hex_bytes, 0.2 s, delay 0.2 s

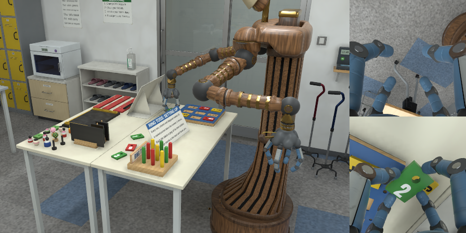R -23 915 2488, -1 100 0, -76 -1 65, 51, tips 0 -32 179, 48 0 178, 0 39 178, -49 0 179. L 493 760 1343, 0 100 0, -80 0 60, 80, tips 0 49 179, 49 0 179, 0 -50 179, -50 0 179. Base. Camera 1755, 0 37 93, 100 -1 0

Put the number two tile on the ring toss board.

55F8B4800812806B42D0A80080080080080080080080080080080080080080080080080080097D800800800800800800800800800800800800800800800
